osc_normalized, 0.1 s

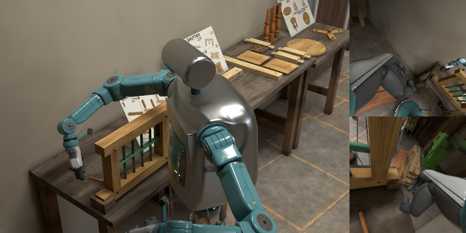R 475 -219 111, -23 -6 -97, 18 98 -11, 9, tips 17 30 106, 18 64 108, 7 44 74. L 362 401 374, -23 -87 -44, -91 3 41, 9, tips 18 -30 106, 18 -64 108, 6 -44 74. Base. Camera 577 1427 1387, -25 -82 -52, -96 29 0

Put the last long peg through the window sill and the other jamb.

[-0.030, -0.094, -0.062, 0.028, 0.012, -0.110, 0.80, 0.000, 0.000, 0.000, 0.000, 0.000, 0.000, 0.000, 0.000, 0.000, 0.000, 0.000, 0.000, 0.000, 0.000, 0.000, 0.81, 0.000, 0.000, 0.000, 0.000, 0.000, 0.000, 0.000, 0.000, 0.000, 0.000, 0.000, 0.000]
